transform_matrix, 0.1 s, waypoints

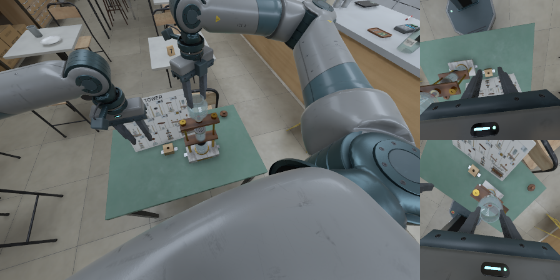R 502 -167 427, 0 0 -100, 33 -94 0, 55. L 472 73 363, 0 0 -100, 18 98 0, 46. Base. Camera 118 -31 801, 46 -23 -86, -44 -90 0
right matrix: 0.943 0.334 -0.001 0.502 0.334 -0.943 0.002 -0.167 0.000 -0.002 -1.000 0.427; gripper: 0.055
left matrix: -0.983 0.183 -0.002 0.472 0.183 0.983 0.001 0.073 0.002 0.001 -1.000 0.363; gripper: 0.046
base: 0.000 0.000 0.000

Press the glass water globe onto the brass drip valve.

right matrix: 0.943 0.334 0.001 0.503 0.334 -0.943 0.004 -0.167 0.002 -0.004 -1.000 0.430; gripper: 0.040
left matrix: -0.983 0.183 -0.002 0.471 0.183 0.983 0.002 0.074 0.002 0.002 -1.000 0.363
